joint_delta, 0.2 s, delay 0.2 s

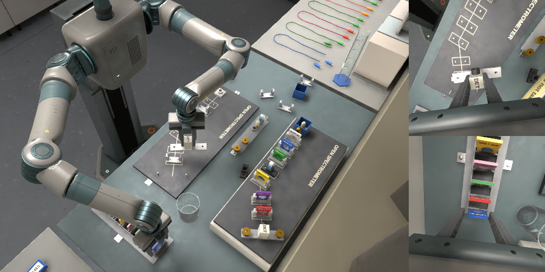R joints 105 48 -123 75 -75 72 -158, 687 -455 44, 0 0 -100, 0 100 0, 67. L joints 88 4 -82 96 89 -98 41, 530 -96 113, 0 1 -100, 77 64 0, 32. Torso joints 749. Base. Camera 1043 -646 1243, -35 45 -82, 78 62 0

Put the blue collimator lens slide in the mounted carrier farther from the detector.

R500499500500500500501500 L486364479336466526426492 B500500500
